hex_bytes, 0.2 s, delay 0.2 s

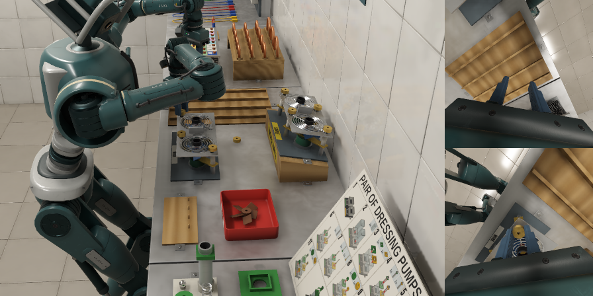R -131 839 1669, 1 100 -2, 60 1 80, 23. L -100 766 1896, -1 100 0, -75 -1 67, 42. Base. Camera 942, 0 51 86, 100 0 0

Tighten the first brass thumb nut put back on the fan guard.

80080180080B800DB2FFF8008008008008008009EC800800800
